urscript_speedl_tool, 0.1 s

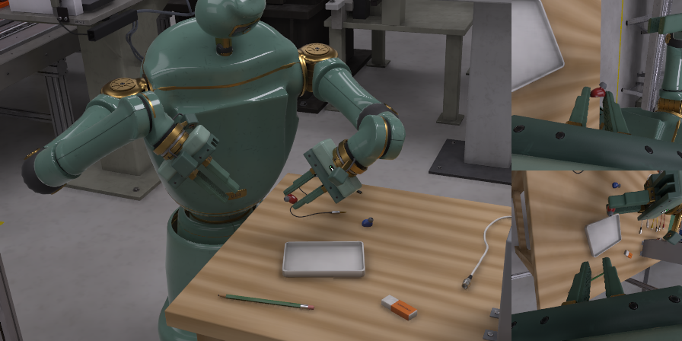R -98 668 1237, 68 72 -13, 72 -69 -4, 19. L 27 719 1293, -76 63 17, -50 -73 47, 21. Camera 813, -3 45 89, 100 7 0

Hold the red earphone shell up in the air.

speedl(in_tool([0.000, 0.000, 0.000, 0.00, 0.00, 0.00]), a=5) # right
rq_move(211) # right
speedl(in_tool([0.131, 0.077, 0.107, -0.36, 0.38, -0.55]), a=5) # left
rq_move(215) # left
